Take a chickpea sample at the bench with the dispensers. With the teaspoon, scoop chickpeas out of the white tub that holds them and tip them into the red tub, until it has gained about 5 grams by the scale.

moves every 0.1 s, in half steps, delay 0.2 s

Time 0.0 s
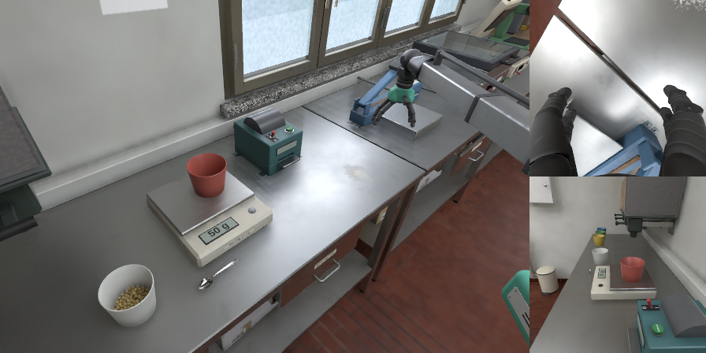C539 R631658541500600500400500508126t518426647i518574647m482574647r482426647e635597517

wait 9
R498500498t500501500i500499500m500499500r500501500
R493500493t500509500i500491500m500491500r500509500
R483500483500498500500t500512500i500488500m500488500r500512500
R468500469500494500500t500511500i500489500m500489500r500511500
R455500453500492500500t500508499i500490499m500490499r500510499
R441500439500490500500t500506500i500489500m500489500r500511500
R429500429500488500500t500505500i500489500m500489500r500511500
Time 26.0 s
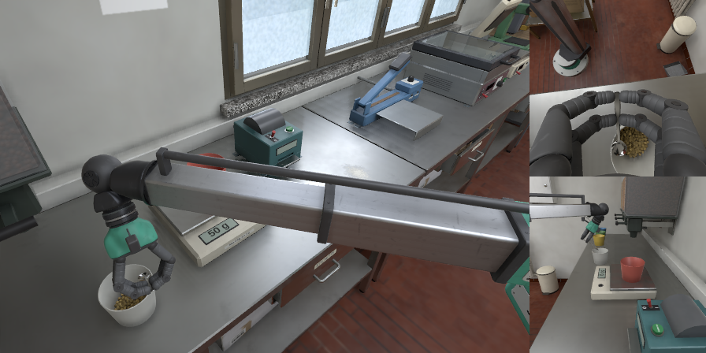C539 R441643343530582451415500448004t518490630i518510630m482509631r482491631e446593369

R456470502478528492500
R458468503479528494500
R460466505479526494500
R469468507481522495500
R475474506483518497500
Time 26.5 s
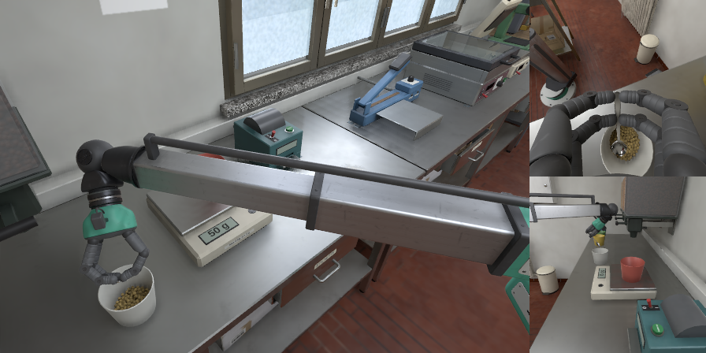C539 R429635343521570431405500470004t518490630i518510630m482509631r482491631e441593379

R483480505487514498500
R490488504492508499500
R496494503
hold
R500500500
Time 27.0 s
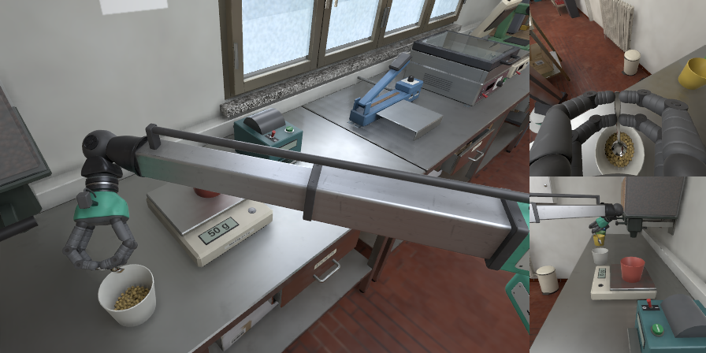C539 R423629344512559420401500485004t518490630i518510630m482509631r482491631e440593386

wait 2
R500508500e500506498
R500522500e500520498
R500536500e500536500
R500548500e502542498
R500558500e501544494
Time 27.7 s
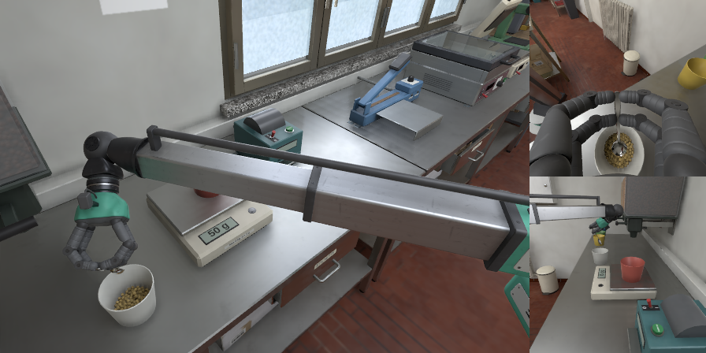C539 R423631344512559420401500485004t518490630i518510630m482509631r482491631e440595386

R500556500e501544496
R500552500e502544498
R500550500e500544500
R500548500e500544500
R500548500e500544500
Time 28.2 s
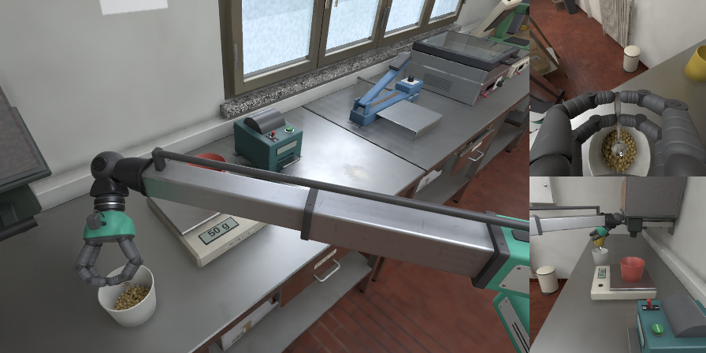C539 R423645344512560421401500485004t518490630i518510630m482509631r482491631e440609386

R500550500e500544500
R500546500e500544500
R500538500e499544504
R500522500e501528504
R500508500
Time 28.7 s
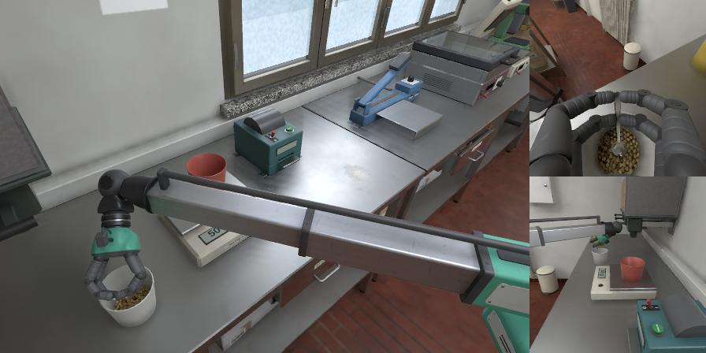C539 R423656344512560421401500485004t518490630i518510630m482509631r482491631e440619386

R500498500
hold
hold
hold
R500504500504500499500
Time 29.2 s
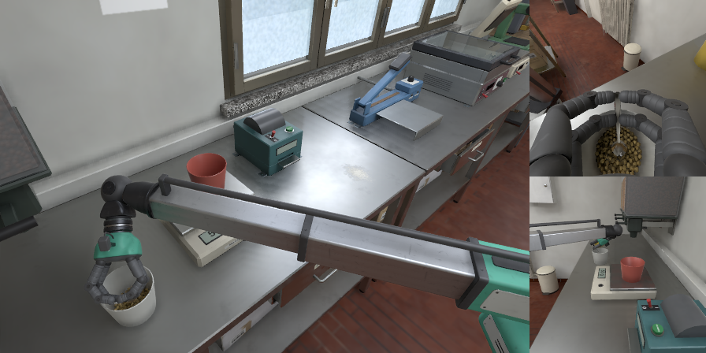C539 R423659344512559420401500485004t518490630i518510630m482509631r482491631e439623386

R500510500506500501500
R500514500509500503500
R500520502513500502500m500491495r500511493
R501524504514500502500
R499522506514500502500
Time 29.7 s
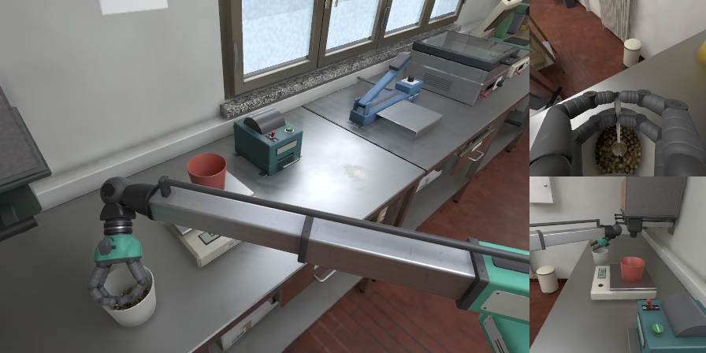C539 R423661344511563423401500485004t518490630i518510630m482509631r482491631e440623385

R497518515513502502500
R496514523511502502500
R498508523506500501500
R498502514
R499500506
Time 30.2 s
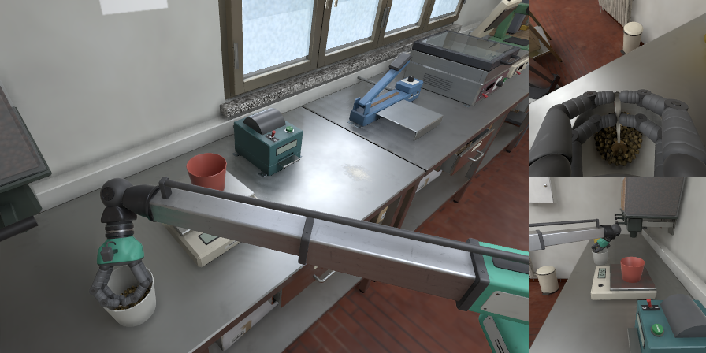C539 R422667349510571430401500486004t518490630i518510630m482509631r482491631e440623385

hold
R500500502
hold
hold
hold
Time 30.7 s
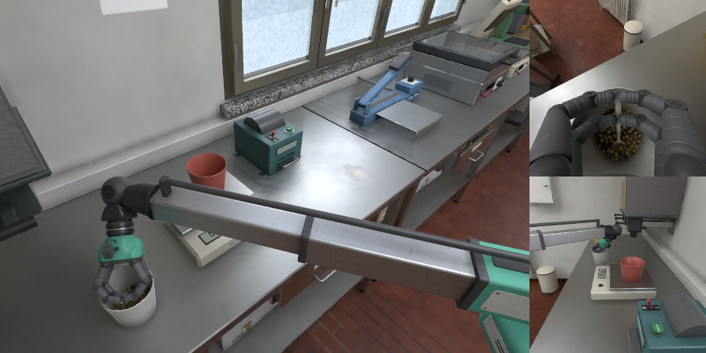C539 R422667350510571431401500486004t518490630i518510630m482509631r482491631e440623385

hold
hold
R498494500e498494500
R498480500e498480500
R500470500e500470500
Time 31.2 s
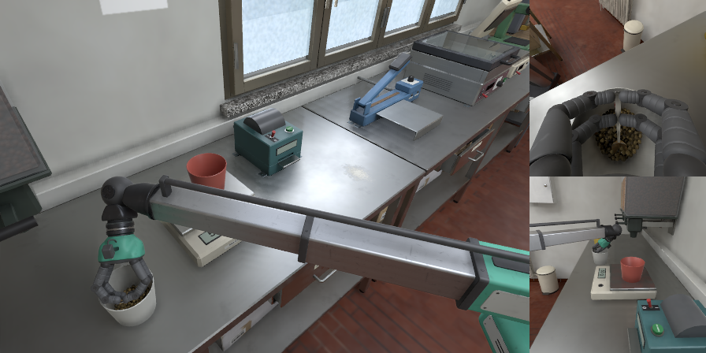C539 R422667350510571431401500486004t518490630i518510630m482509631r482491631e440623385

R502470500e500472500
R500484500e500484500
hold
hold
hold
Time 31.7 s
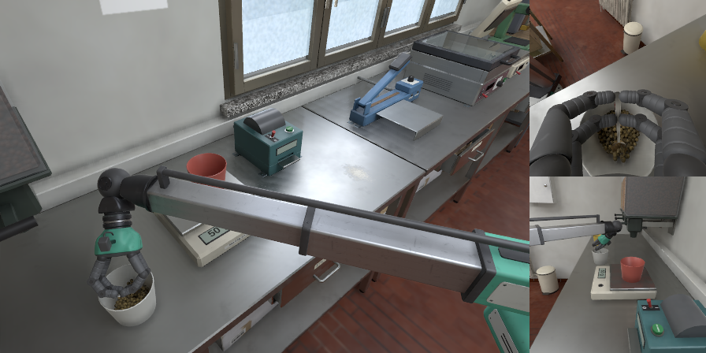C539 R422661350510571431401500486004t518490630i518510630m482509631r482491631e440617385

hold
hold
hold
hold
R500504500504500501500
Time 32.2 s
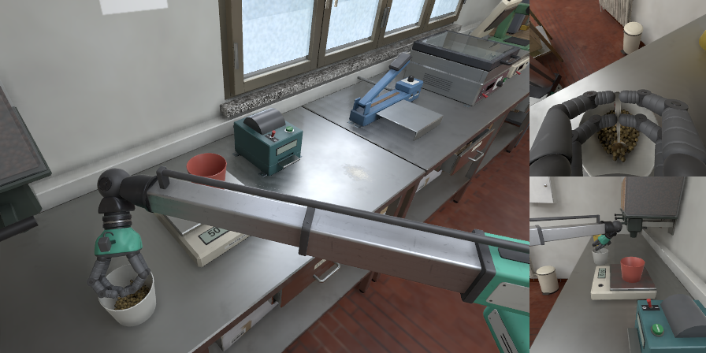C539 R422661350510571431401500486004t518490630i518510630m482509631r482491631e440617385

R500512500508500501500
R501518496513500502500
R501522494517500503500
R503518491514500502500
R501514492511500502500
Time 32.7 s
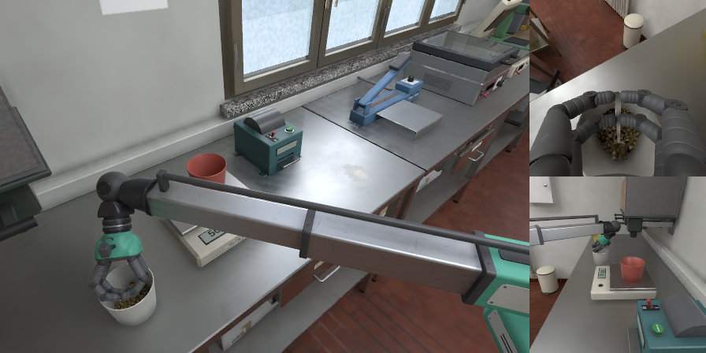C539 R422664349509576436401500486004t518490630i518510630m482509631r482491631e440617383

R499508496506500501500
hold
hold
hold
hold
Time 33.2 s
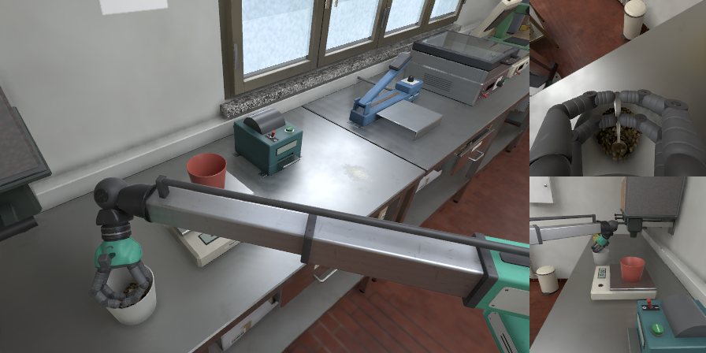C539 R422667348509580441401500486004t518490630i518510630m482509631r482491631e441617378

hold
R500500500
R500498500
R500490500e500490500
R500476500e500476500
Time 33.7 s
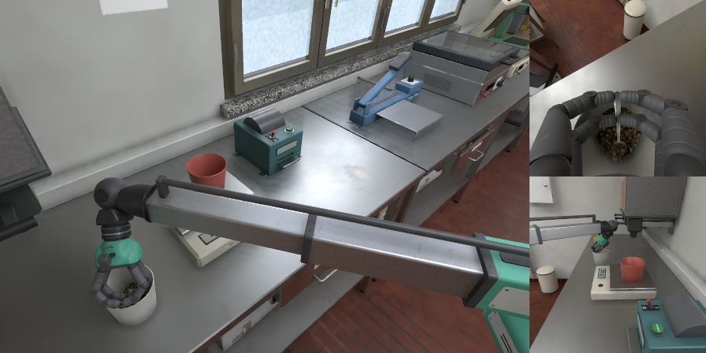C539 R422666348509580441401500486004t518490630i518510630m482509631r482491631e441617378

R500464500e500466502
R500464500e500466500
R500478500e500480500
Re500494500
R500502500
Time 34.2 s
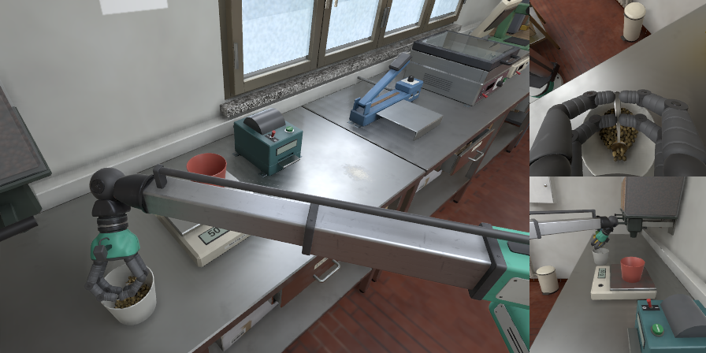C539 R422659348509580441401500486004t518490630i518510630m482509631r482491631e441611378

hold
hold
hold
hold
hold
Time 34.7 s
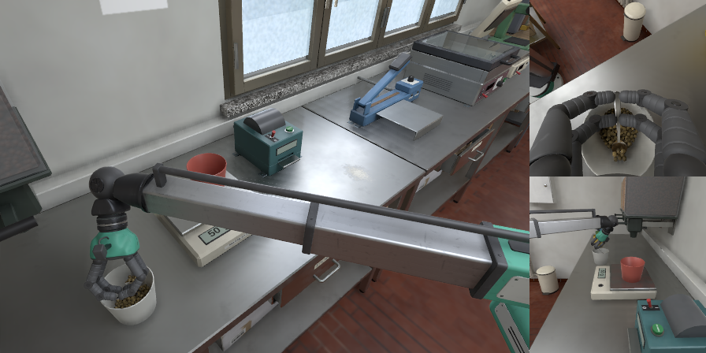C539 R422659348509581441401500486004t518490630i518510630m482509631r482491631e441610378

R500506500504500501500
R500512498509500503500
R501520492517500503500
R502526489523500502500
R502520489519500503500
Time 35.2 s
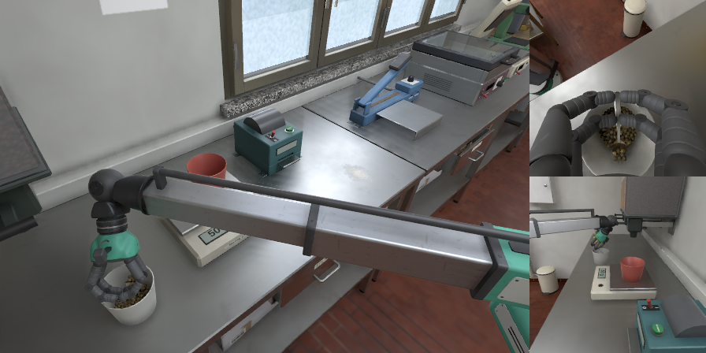C539 R422661348508583445401500486004t518490630i518510630m482509631r482491631e442610376

R501514492513500502500
R502506498508500501500
hold
R500500500
hold
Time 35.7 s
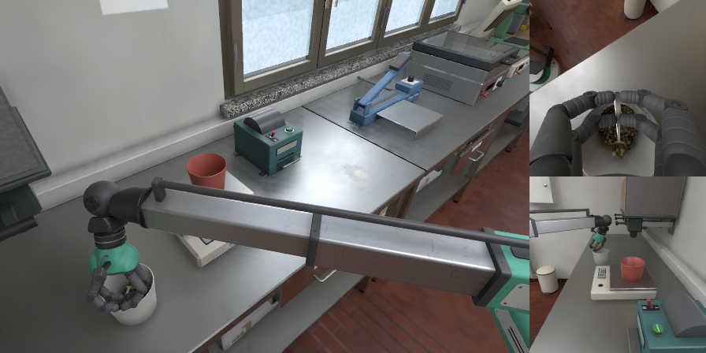C539 R423665347507590457401500485004t518490630i518510630m482509631r482491631e443610368

hold
hold
hold
R500498500
R500488500e500490502
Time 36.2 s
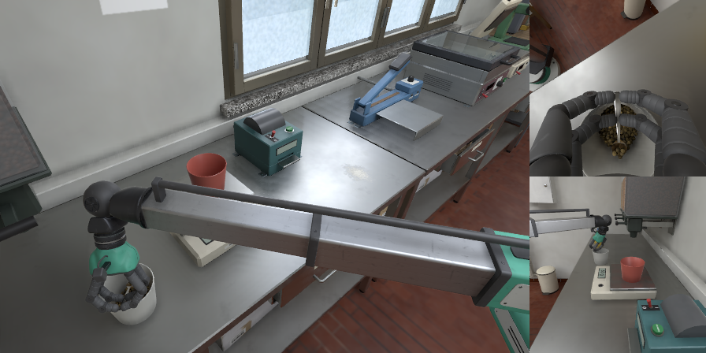C539 R423665346506590457401500486004t518490630i518510630m482509631r482491631e443610368

R500474500e500476502
R500464500e500466502
R500466500e500466502
R500478500e500478502
hold
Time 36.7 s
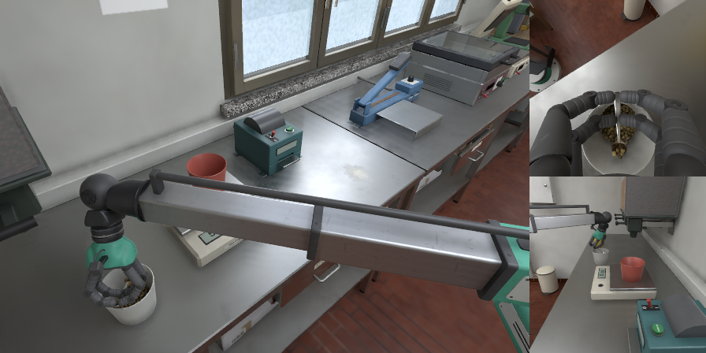C539 R423659346506590457401500486004t518490630i518510630m482509631r482491631e443605368

hold
hold
hold
R500504500504500501500
R500508498509500503500
R501512496515500503500
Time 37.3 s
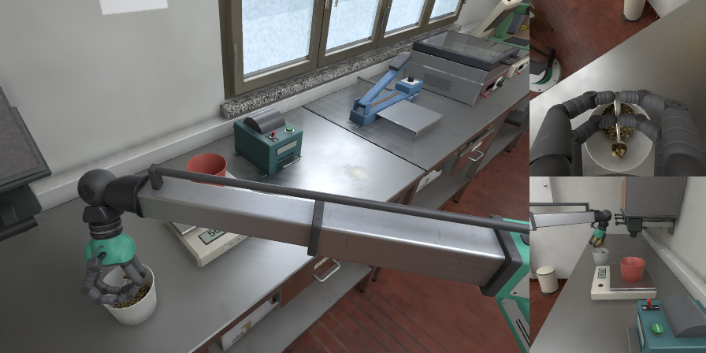C539 R423658346506590457401500486004t518490630i518510630m482509631r482491631e443602368

R501518494523500502500
R501518492527500503500
R500516490529500505500
R502512486529500505500
R503508481527500503500
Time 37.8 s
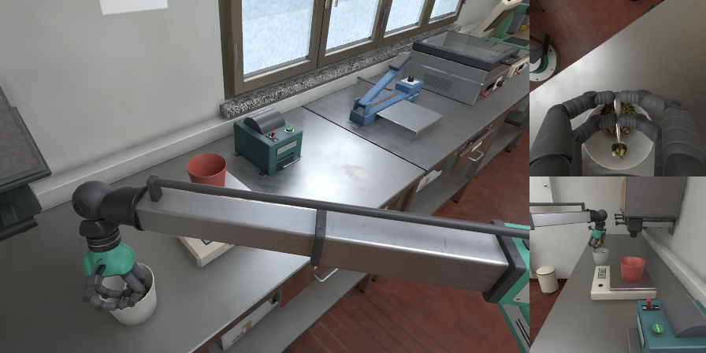C539 R423662346504596472401500485004t518490630i518510630m482509631r482491631e445602358

R505506481527500503500
R503504481529500505500
R503500483527500505500
R501498484525500504500
R502498489519500503500
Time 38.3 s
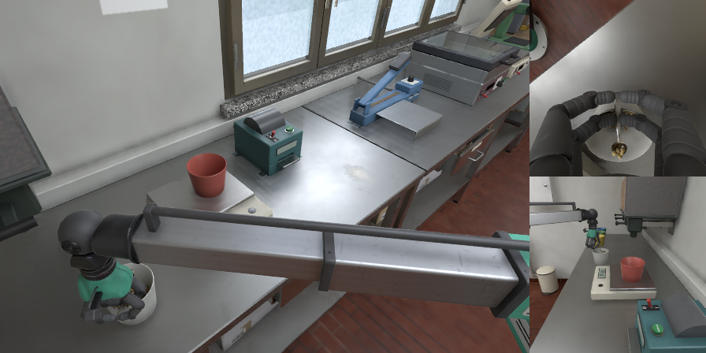C539 R423664342500600499401500485004t518490630i518510630m482509631r482491631e448602340

R501498492513500502500
hold
hold
hold
hold
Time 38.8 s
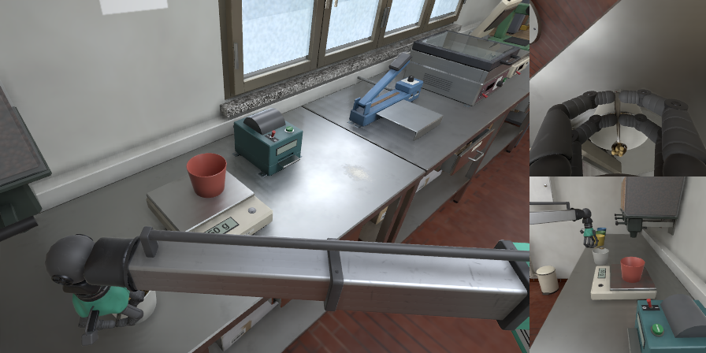C539 R424663340498599514401500485004t518490630i518510630m482509631r482491631e450602330

hold
hold
R500496500
R500484500e500484500
R500468500e500468500
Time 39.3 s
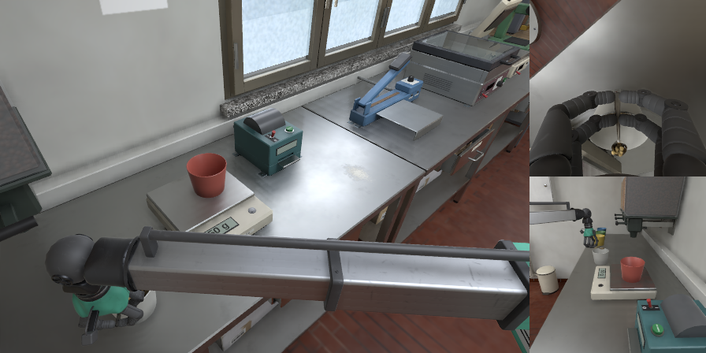C539 R423663340498599514401500485004t518490630i518510630m482509631r482491631e450602330

R502452500e500460498
R500444500e501456496
R500444500e499456496
R500444500e500456498
R500444500e500456498
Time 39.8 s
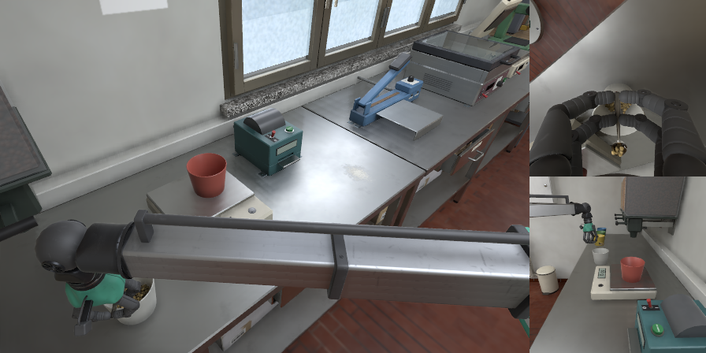C539 R424653340498599514401500485004t518490630i518510630m482509631r482491631e450594330

R500448500e500458500
R500460500e498460502
hold
hold
hold
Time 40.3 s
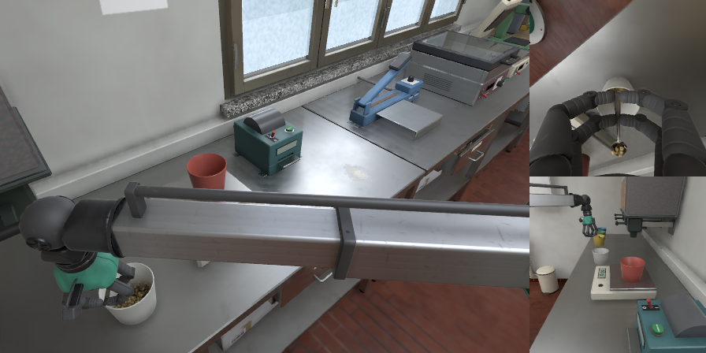C539 R424642340498599514401500485004t518490630i518510630m482509631r482491631e450581330

R503500508500502500500
R507500519500504500500
R512500536500508500500
R518500554500510500500
R525500571500514500500
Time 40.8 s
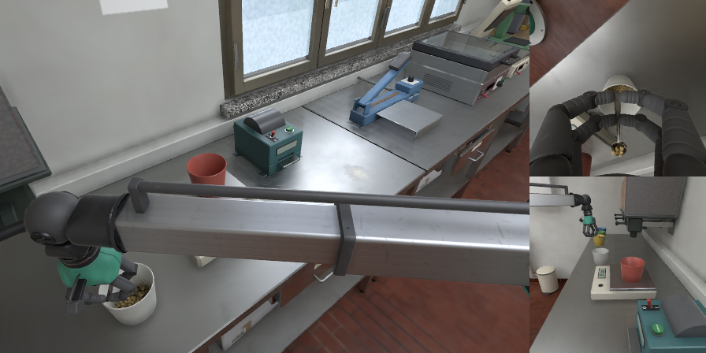C539 R425642343498599514401500488004t518490630i518510630m482509631r482491631e450581332

R529500584500516500500
R530500592500518500500
R531500594500518500500
R531500594502516500500
R531500594502516500500
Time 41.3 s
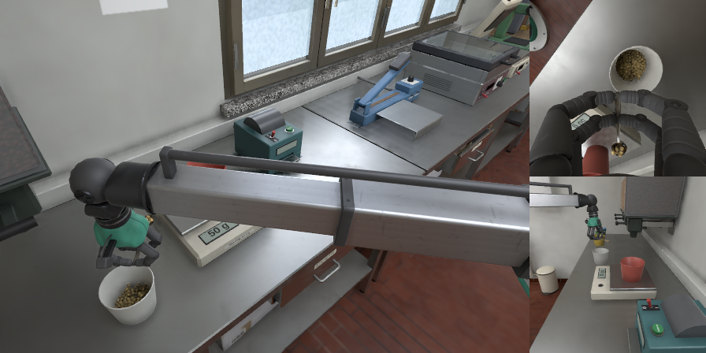C539 R432642364500599513400500502004t518490630i518510630m482509631r482491631e456581350

R531500594500516500500m500492496r500511492
R531500594500516500500
R531500594502516500500
R529500594502514500500
R527500595500510500500
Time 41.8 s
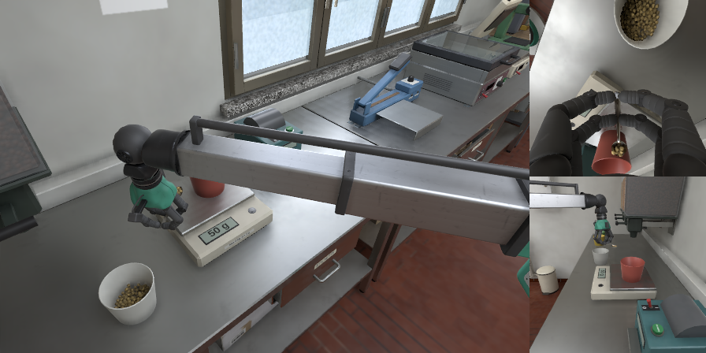C539 R441642391502599513402500518004t518490630i518510630m482509631r482491631e463581373

R525500597
R525500597496502501500
R522502594488502502500
R517502572479500506500
R513502549471500507500
